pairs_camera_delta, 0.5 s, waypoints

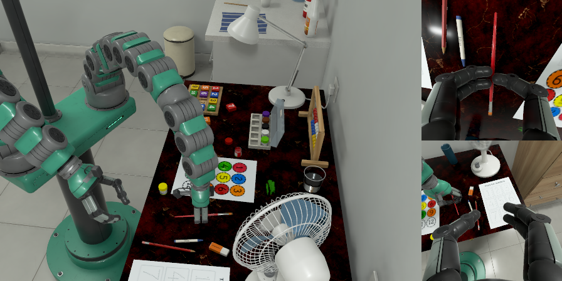R -239 177 1016, 67 68 29, -33 63 -70, 40, tips 0 -29 145, 12 28 147, -12 28 147. L -33 246 1274, -1 77 64, -6 -64 77, 0, tips 0 9 129, 12 -7 130, -12 -7 130. Camera 1826, 0 -75 -67

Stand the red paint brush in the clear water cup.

R: position x=+0 y=+0 z=+0 thumb thumb_x=+0 thumb_y=+0 thumb_z=+0 index index_x=+0 index_y=+0 index_z=+0 middle middle_x=+0 middle_y=+1 middle_z=+0 | L: position x=+77 y=-21 z=-35 rotation rx=-18.5 ry=-30.5 rz=-12.1 grip=+1 thumb thumb_x=+0 thumb_y=-2 thumb_z=-1 index index_x=+0 index_y=+1 index_z=+1 middle middle_x=+0 middle_y=+2 middle_z=-1
